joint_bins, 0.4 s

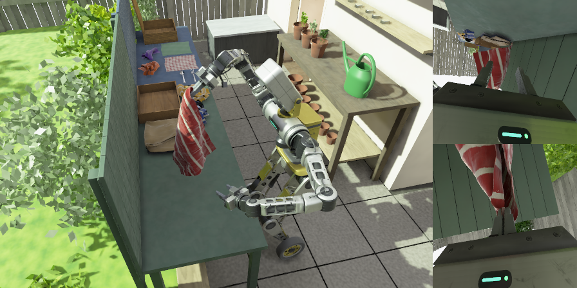R joints 150 13 -106 67 -74 73 46, 521 -34 1377, 81 13 -57, -16 99 1, 2. L joints 96 77 -101 95 159 -54 99, 479 253 1025, 30 -89 -35, 95 32 0, 50. Torso joints 366. Base. Camera 769 1112 2112, -22 -71 -66, -95 32 -3

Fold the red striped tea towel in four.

133 100 112 102 126 147 155 0 128 128 128 128 128 128 128 116 128 128 128 128
